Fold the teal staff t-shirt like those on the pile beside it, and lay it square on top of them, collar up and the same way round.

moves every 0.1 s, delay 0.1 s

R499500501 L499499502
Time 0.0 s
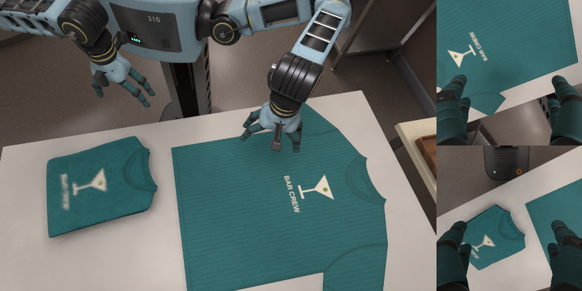C565 R434635351500600500597500476112t519434631i519566631m481566631r481434631e364592380 L529638320500600500403500524112t519566631i519434631m481434631r481566631e561594389

B499503503
B498510509
R501499502 B495521518
B492531528
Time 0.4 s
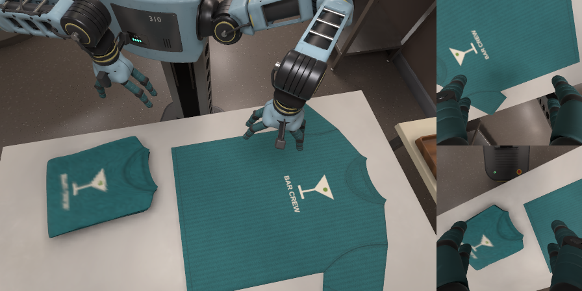C565 R437635351500600500597500477112t519434631i519566631m481566631r481434631e366592379 L532637322500600500403500523112t519566631i519434631m481434631r481566631e563594390

B490540536
B488547543
L502500501 B486553548
B485556552
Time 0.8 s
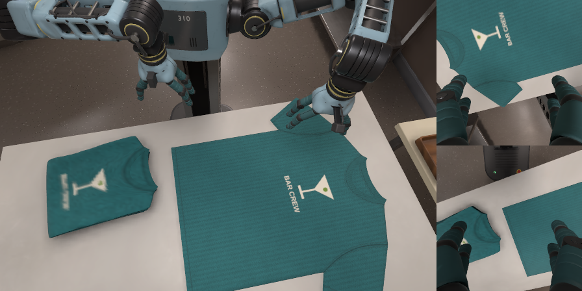C565 R466635351500600500599500488112t519434631i519566631m481566631r481434631e389592371 L564638332500600500401500512112t519566631i519434631m481434631r481566631e584595402

B484558553
B484558553
B485556551
B486552547
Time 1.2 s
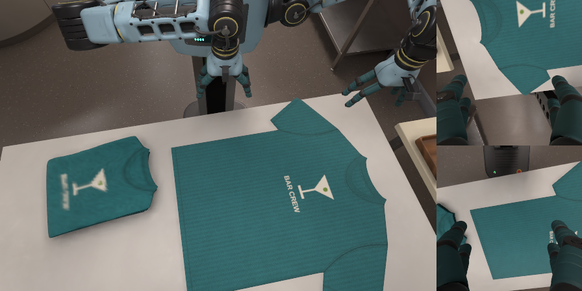C565 R505635356500600500600500504112t519434631i519566631m481566631r481434631e425592364 L604638352500600500400500496112t519566631i519434631m481434631r481566631e613595424

B488546541
B490538534
B493529527
B495519518
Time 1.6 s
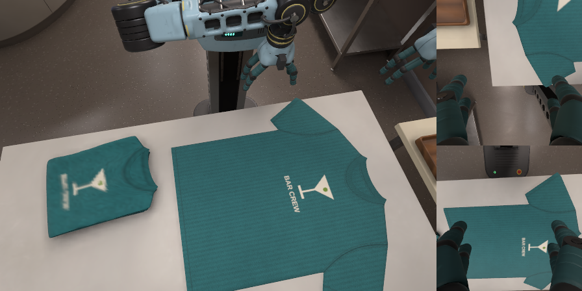C565 R533635364499600500599501515112t519434631i519566631m481566631r481434631e454592362 L632638371499600500401499485112t519566631i519434631m481434631r481566631e633594445

hold
hold
hold
hold
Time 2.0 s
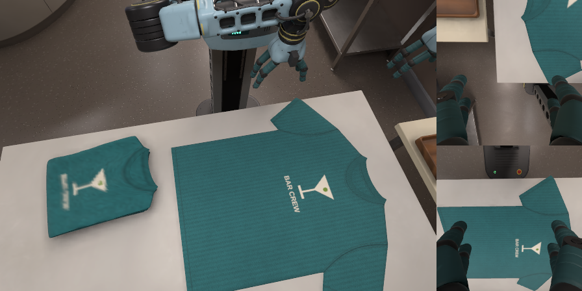C565 R537635365500600500598500517112t519434631i519566631m481566631r481434631e461592362 L636638375500600500402500483112t519566631i519434631m481434631r481566631e638594451

hold
hold
hold
hold
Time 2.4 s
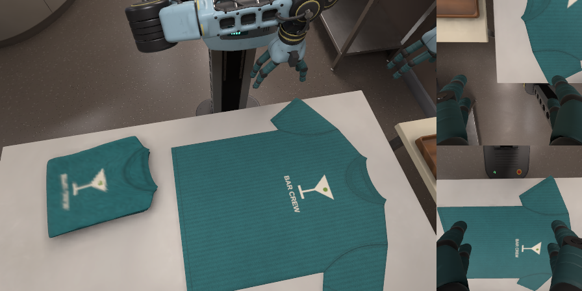C565 R537635365500600500598500517112t519434631i519566631m481566631r481434631e461592362 L637638375500600500402500483112t519566631i519434631m481434631r481566631e638594451

hold
hold
hold
R494504498500497500500t500504500i500496500m500496500r500504500 L497504499500497500500t500495500i500505500m500505500r500495500
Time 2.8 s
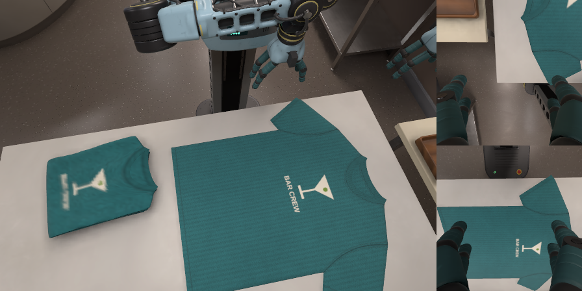C565 R537635365500600500598500517112t519434631i519566631m481566631r481434631e461592362 L636638375500600500402500483112t519566631i519434631m481434631r481566631e638594451

R487509494500493500500t500512500i500488500m500488500r500512500 L495508497500493500500t500488500i500512500m500512500r500488500
R481514490500489500500t500512500 L492513494500490500500t500488500i500512500m500512500r500488500
R477517487500487500500t500511500i500489500m500489500r500511500 L491515492500487500500t500489500i500511500m500511500r500489500
R475519486500486500500t500511499i500490499m500490499r500510499 L490518491500486500500t500489500i500511500m500511500r500489500
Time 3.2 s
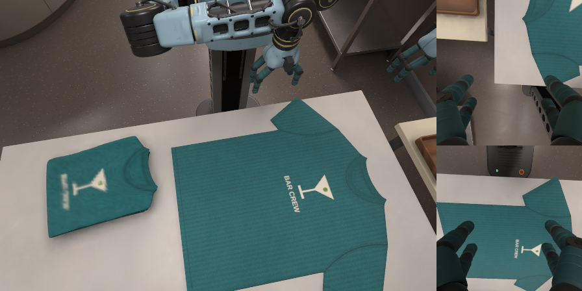C565 R533638363500600500597500525094t519446631i519555632m481555632r481445632e458594361 L635641374500600500403500476094t519554631i519445631m481445631r481555631e638594450

R474521485500485500500t500511500i500489500m500489500r500511500 L490520491500484500500t500489500i500511500m500511500r500489500
R472523485500483500500t500510500i500489500m500489500r500511500 L489522490499483500500t500490500i500511500m500511500r500489500
R470525483500482500500t500505500i500495500m500495500r500505500e471518498 L488523489499482499500t500497500i500505500m500505500r500495500
R467527482500481500500t500503500i500496500m500496500r500504500e470518500 L487524488499481499500t500487499i500520498m500520498r500480498
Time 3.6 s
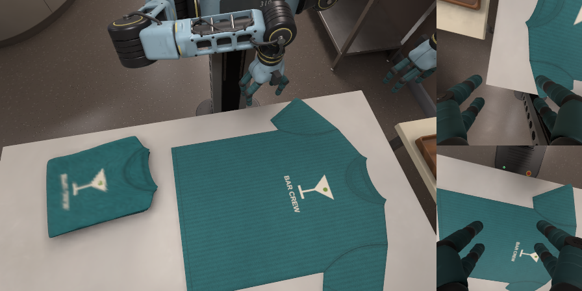C565 R525645358500600500591500541070t519458631i519544631m481544631r481456631e450599360 L632647370500600501409500459070t519542631i519456631m481456631r481544631e637593447

R465528480500480500500t500503500i500495500m500495500r500505500 L487526488499480500500t500497500i500505500m500505500r500495500
R464529479499479500500t500512499i500482498m500482498r500518498 L486527487499479500500t500485498i500522497m500522497r500478497
R463530479499478501500t500505500i500494500m500494500r500506500 L486528487499478500500t500504500i500494500m500494500r500506500
R462530478499477501500t500498500i500502500m500502500r500498500 L486529486499477500500t500505500
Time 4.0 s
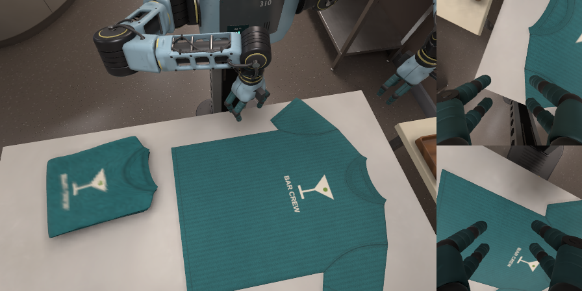C565 R515654351501600500579499561053t519465631i519534631m481534631r481466631e440606360 L628656366500600500420500439045t519532631i519471631m481471631r481529631e636590442

R461531478500477501500 L486529486499476500500
R460532478500476500500 L485530485499476500500
R460532477500476500500 L485530485499476500500
R460532477499476500500e474517513 L485530485499476500500
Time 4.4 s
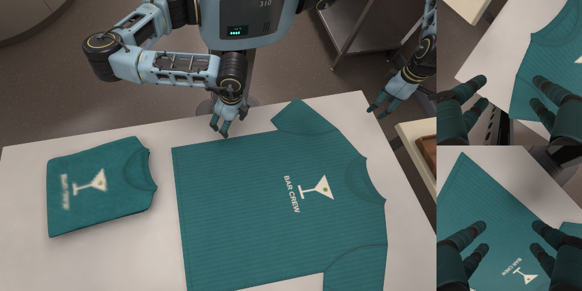C565 R503664343500600501561499579062t519461631i519539631m481539631r481461631e430613362 L624666361500600500439500421062t519539631i519461631m481461631r481539631e634588435

R460532477499476500500e476513514 L486530485499476500500
R461532478499477501500e477514514 L486530486499477500500
R462531478499477501500e481514513 L486530486499477500500e493505471
R463530479499478501500e483513512 L486529486499478500500e496510473
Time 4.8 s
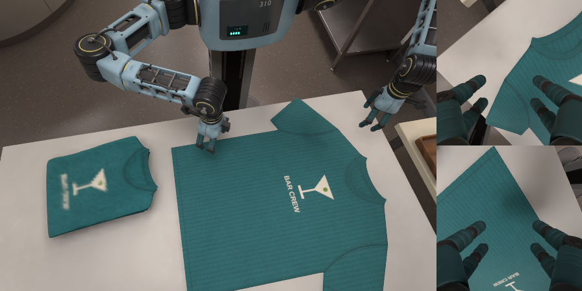C565 R492674337501600500541499591063t519461631i519540631m481540631r481460631e421619367 L620675356500600500459500409063t519540631i519461631m481460631r481539631e631587425

R464530479500478500500 L487528486499478500500e499515475
R466528480500479500500 L488526487499479500500e500517477
R467527481499480500500 L488525488499480501500e498515477
R469525483499481500500 L489524489499482501500e498515479
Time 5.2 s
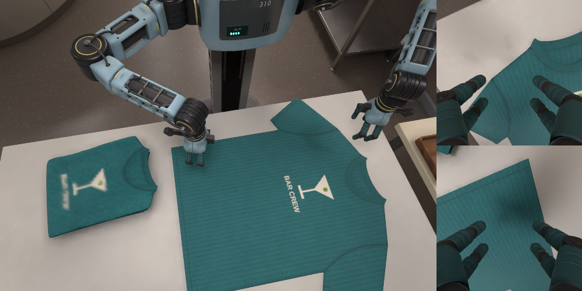C565 R479684328500600501515499599063t519461631i519540631m481540631r481460631e416623370 L615685351501600500485500401063t519540631i519461631m481460631r481539631e630591417

R471523484499483500500 L490522490499483500500e498515480
R473521485499484500500 L491521491499484500500e497514482
R476520486499485500500 L492519491500485500500
R478518487499487501500 L492517492500486500500
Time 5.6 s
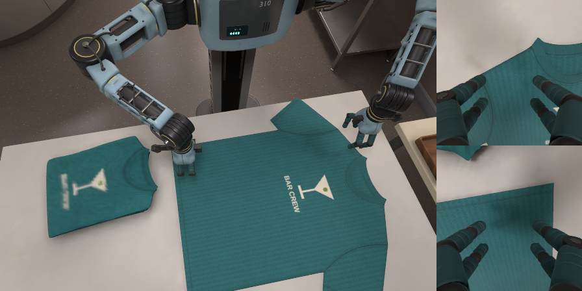C565 R470692323501600501495499600063t519461631i519540631m481540631r481460631e413625373 L612692347500600500504500400063t519540631i519461631m481460631r481539631e630595410

R481515489499489501500 L493514493499488500500
R487510493500492500500 L495509496499492500500
R493505497 L497505498
hold
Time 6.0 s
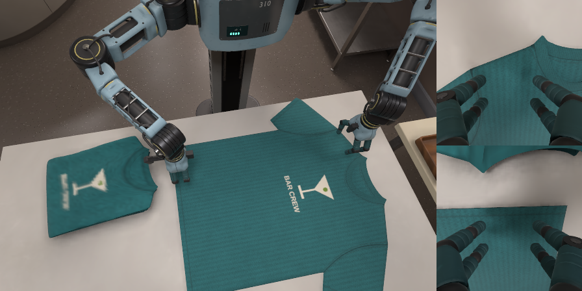C565 R464697319500600500483500599063t519461631i519540631m481540631r481460631e412627374 L610697345500600500517500401063t519540631i519461631m481460631r481539631e627597406

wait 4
L500499502
R500499502 L500498502
hold
hold
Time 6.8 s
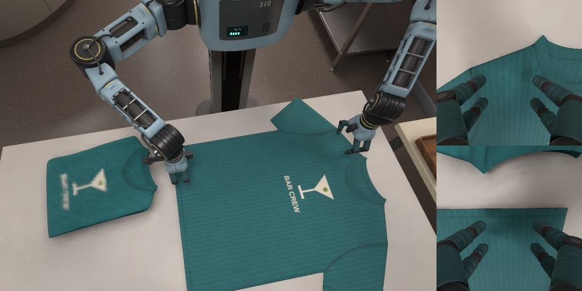C565 R464697319501600500482500598063t519461631i519540631m481540631r481460631e412627374 L610697345500600500517500402063t519540631i519461631m481460631r481539631e627597405

hold
R500501501 L500502501
R500504501 L500505502
R500508502 L500508502
R500510502 L499510502
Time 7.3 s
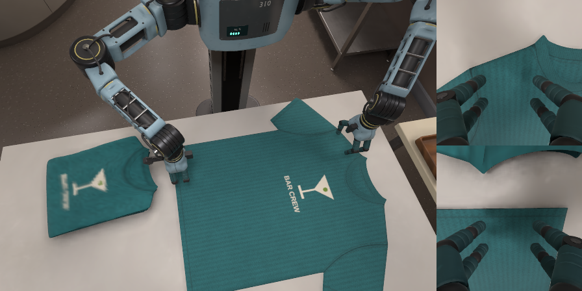C565 R464698319501600500483500598063t519461631i519540631m481540631r481460631e412627374 L610697345500600500517500402063t519540631i519461631m481460631r481539631e627598405

R500512502 L499512502
R500513502 L499513502
R500514502 L499514502
R500514502 L499514502
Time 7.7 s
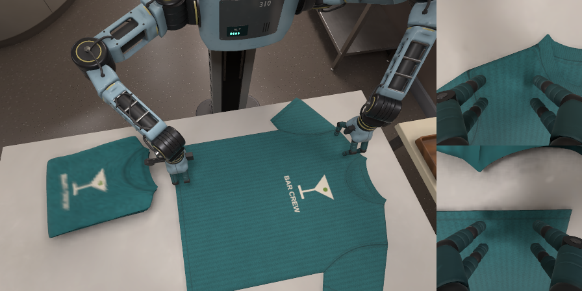C565 R464701320501600501483500598063t519461631i519540631m481540631r481460631e412629374 L610701345500600500517500402063t519540631i519461631m481460631r481539631e627599404

R500513502 L499513502
R500512502499500500500 L499512502
R500510502 L499511501
R500508502 L499509502
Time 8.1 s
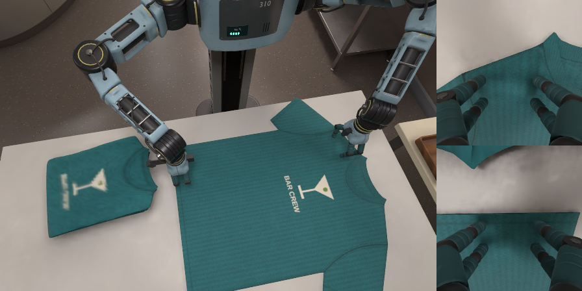C565 R464706320500600500483500598063t519461631i519540631m481540631r481460631e413630373 L609706345500600500517500402063t519540631i519461631m481460631r481539631e626601402

R500505501
hold
L500501501
R500500501
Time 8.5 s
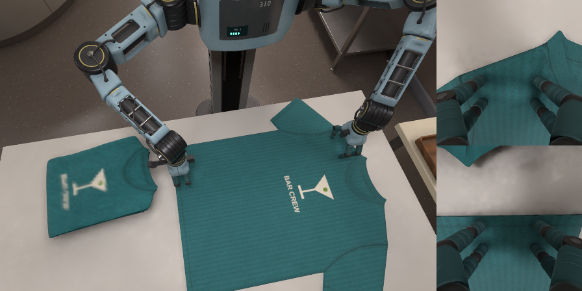C565 R464708320500600500483500598063t519461631i519540631m481540631r481460631e413631373 L609708346500600500517500402063t519540631i519461631m481460631r481539631e626602401

hold
hold
R500501501 L500501501
R500503501 L500502501
Rt500499500
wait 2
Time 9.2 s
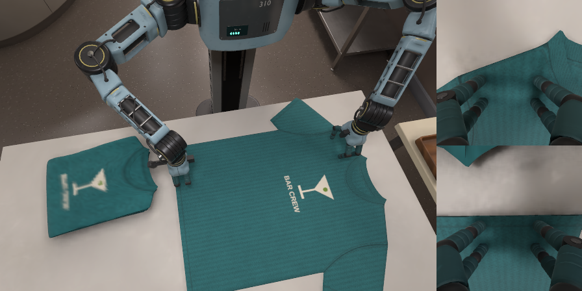C565 R464708320500600500483500598063t519460631i519540631m481540631r481460631e413631373 L609708346500600500517500402063t519540631i519461631m481461631r481540631e626602401

Rt500505500i500495500m500495500r500505500 Lt500495500i500505500m500505500r500495500
hold
Rt500505500 Lt500495500i500505500m500505500r500495500
Rt500505500i500495500m500495500r500505500 Lt500495500i500505500m500505500r500495500
Rt500505500i500495500m500495500r500505500 Lt500495500i500505500m500505500r500495500
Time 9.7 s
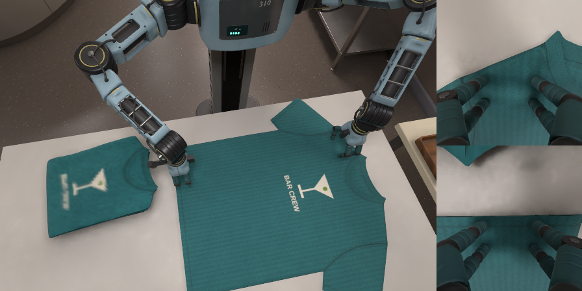C565 R464708320500600500482500598056t519464631i519537631m481537631r481464631e413631373 L609708346500600500517500402055t519536631i519464631m481464631r481536631e626602401

Rt500505500i500495500m500495500r500505500 Lt500495500i500505500m500505500r500495500
Rt500505500i500495500m500495500r500505500 Lt500495500i500505500m500505500r500495500
Rt500505500i500495500m500495500r500505500 Lt500495500i500505500m500505500r500495500
Rt500505500i500495500m500495500r500505500 Lt500495500i500505500m500505500r500495500
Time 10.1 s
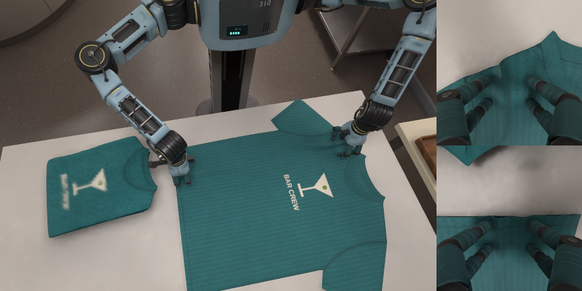C565 R464708320500600500482500598047t519469631i519533631m481533631r481468631e413631373 L609708346500600500517500402046t519531631i519469631m481468631r481532631e626602401

Rt500505500i500495500m500499500r500505500 Lt500495500i500505500m500505500r500495500
Rt500505500i500495500m500501500r500505500 Lt500495500i500505500m500505500r500495500
Rt500505500i500495500r500505500 Lt500495500i500505500r500495500
Rt500505500i500501500r500505500 Lt500495500i500505500m500499500r500495500
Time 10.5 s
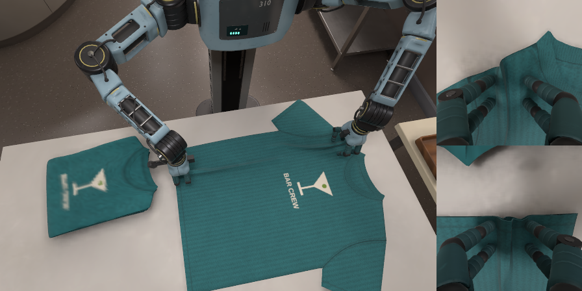C565 R464708320500600500482500598038t519474631i519528631m481531631r481473631e413631373 L609708346500600500517500402036t519526631i519474631m481473631r481527631e626602401

Rt500505500i500501500r500505500 L500502501t500495500i500505500m500499500r500495500
Rt500505500r500505500 Lt500495500i500505500r500495500
Rt500505500r500505500 Lt500495500i500505500r500495500
Rt500505500r500505500 Lt500495500i500505500r500495500
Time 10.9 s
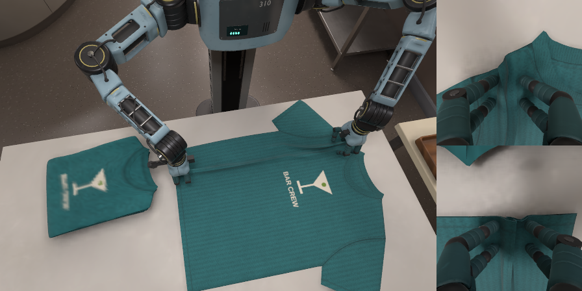C565 R464708320500600499482501598032t519480631i519528631m481532631r481478631e413631373 L609708346500600500517500402026t519520631i519478631m481473631r481522631e626602401

Rt500505500r500505500 Lt500495500i500505500r500495500
Rt500505500r500505500 Lt500495500i500505500r500496500
Rt500505500r500505500 Lt500495500i500505500r500496500
Rt500505500r500505500 Lt500495500i500505500r500496500
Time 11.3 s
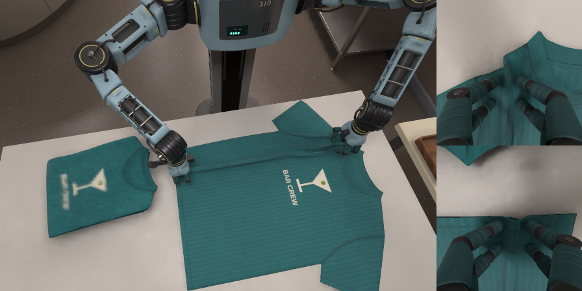C565 R464708320500600499482501598027t519485631i519528631m481532631r481482631e413631373 L609708346500600500517500402017t519516631i519482631m481473631r481518631e626602400

Rt500505500r500505500 Lt500495500i500505500r500496500
Rt500504500r500505500 Lt500495500i500501500r500496500
Rt500504500r500505500 Lt500495500r500496500
Rt500504500r500505500 Lt500495500r500496501
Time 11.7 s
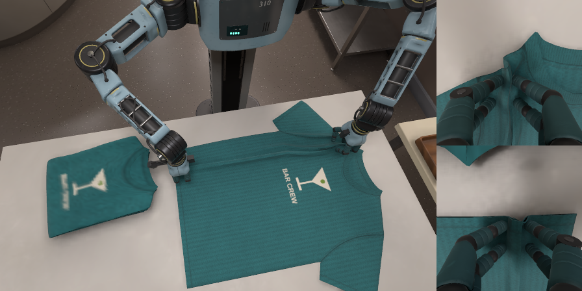C565 R464708320500600500482501598021t519491631i519528631m481531631r481489631e413631373 L609708346500600500517500402009t519510631i519485631m481473631r481513631e626602400

Rt500504500r500504500 Lt500494500r500496501
Rt500504500r500504500 Lt500494500r500502501
Rt500504500r500504500 Lt500494500r500503500
Rt500504500r500504500 Lt500494497i500509497m500508499r500491497
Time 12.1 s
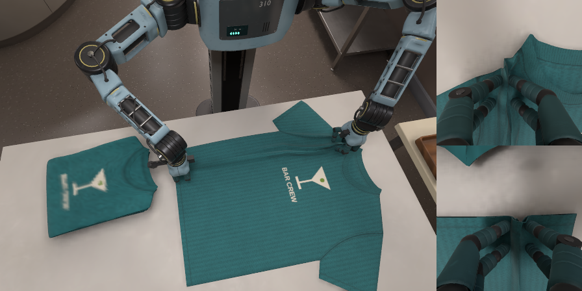C565 R464708320500600500482500598017t519495631i519528631m481531631r481493631e413631373 L609708345500600500517499402005t519505632i519484632m481473631r481510631e626602400

Rt500504500r500504500 Lt500485491i500526488m500525492r500475487
Rr500504500 Lt500477483i500539476m500538482r500463475
Rt500503499i500493499m500493499r500505498 Lt500474481i500541472m500536480r500467474
Rt500513493i500476493m500475494r500520488 Lt500474482m500533481r500470476
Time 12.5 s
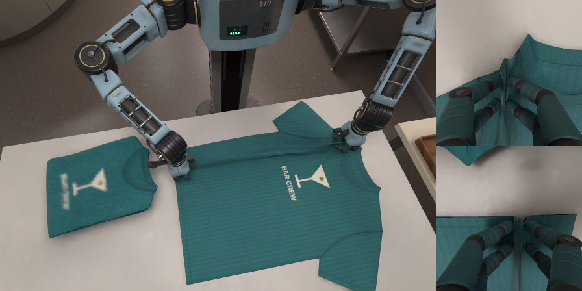C565 R464708320500600500482500598012t519500631i519528631m481531631r481498631e413631373 L609708346500600500517500402002t519503630i519485631m481483629r481501628e626602400

Rt500521485i500462483m500461484r500531476
Rt500522483i500461479m500461480r500531473
Rt500522484m500465481r500529475
Ri500464480
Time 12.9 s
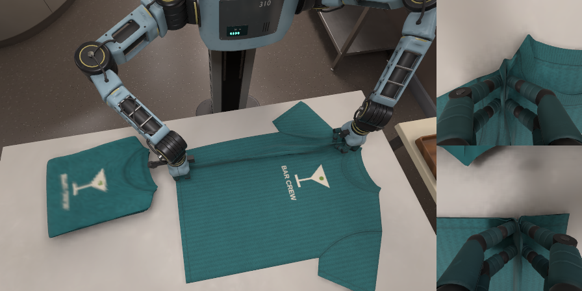C565 R464709320500600500483500598001t519503628i519520629m481521629r481505627e413631373 L609708346500600500517500402002t519503630i519485631m481483629r481501628e626602400

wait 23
R500497500 L500497500
R500492500 L501492500
R500486499 L501487499
R499482499 L501483499
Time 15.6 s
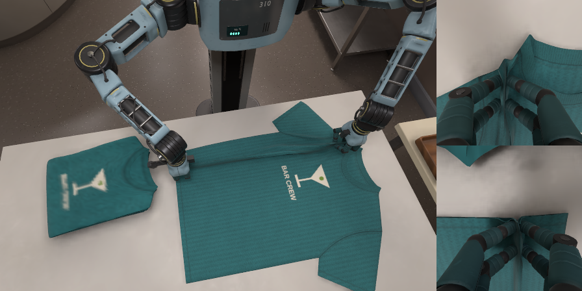C565 R464708320500600500483500598001t518503629i519520629m481521629r481506627e413631373 L609707345500600500517500402002t519503630i519485631m481483629r481501628e626602401

R499480499 L501480499
R499479498 L501478499
R500477497e501489498 L501477498
R500475497e502489497 L501476497
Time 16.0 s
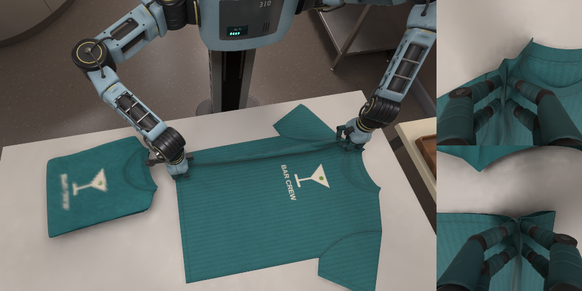C565 R464701319500600500483500598001t518503629i519520629m481521629r481506627e412629374 L610701345500600500517500402002t519503630i519485631m481483629r481501628e626599403

R501474496 L501474496
R501473496 L501473496e505498508
R501471495 L501471495e507501508
R501471494 L502471495e506501507
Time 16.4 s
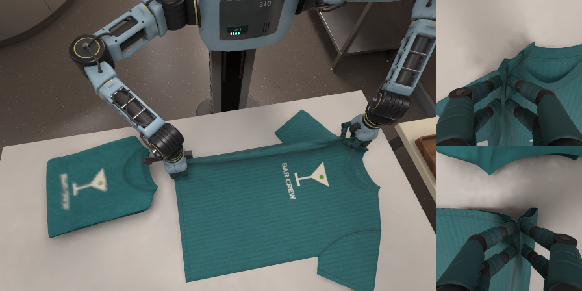C565 R464693318501600500483500598001t518503629i519520629m481521629r481506627e412626374 L610693343500600500517500402002t519503630i519485631m481483629r481501628e627597406

R501470493 L502470494e502497505
R500469492 L502469493
R500468492 L502468492
R501468492 L502468492
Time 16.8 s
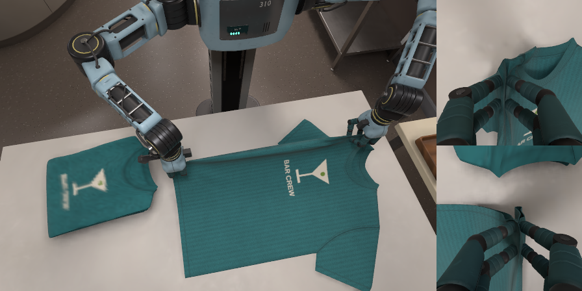C565 R464683315501600500483500598001t518503629i519520629m481521629r481505627e413623373 L611683341500600500517500402002t519503630i519485631m481483629r481501628e629596408

R501468491 L502468491
R502469491 L502469491
R502469490 L502469490
R502469490 L502470490
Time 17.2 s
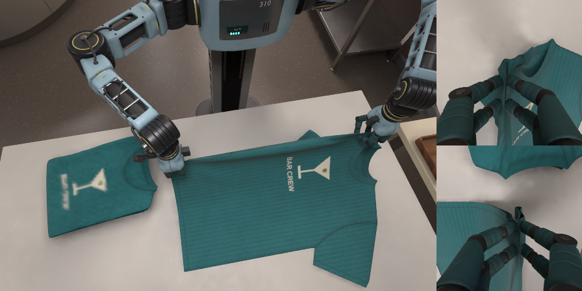C565 R465674312501600500483500598001t518503629i519520629m481521629r481505627e415620371 L611673338500600500517500402002t519503630i519485631m481483629r481501628e627593409

R501470490 L501470490e496499495
R501471490 L502471489e499504494
R502472489 L502472489
R502474489 L503474489
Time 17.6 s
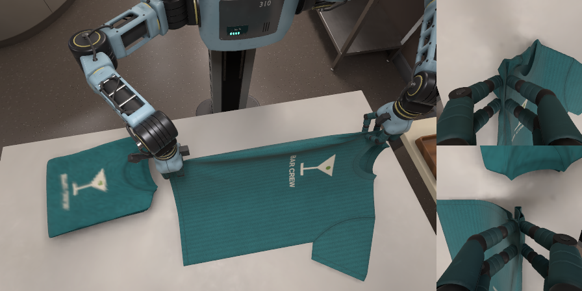C565 R465664308501600500483500598001t518503629i519520629m481521629r481506627e418617369 L612664334500600500517500402002t519503630i519485631m481483629r481501628e626592408

R503475489 L502475490
R502476490 L502476490
R502477490 L501477490
R501478490 L502479490
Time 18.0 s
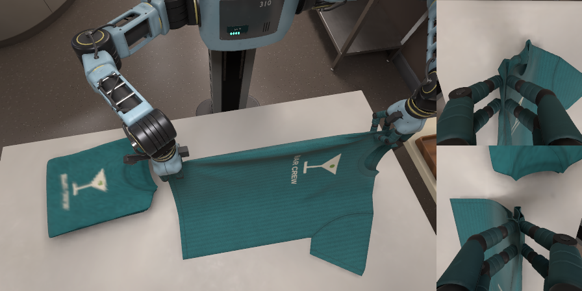C565 R466656304501600500483500598001t518503629i519520629m481521629r481506627e422615367 L613656330500600500517500402002t519503630i519485631m481483629r481501628e624591406

R501480491 L501481490
R502482492 L501482491
R502484492 L501484492
R501486493 L501485494e495504491
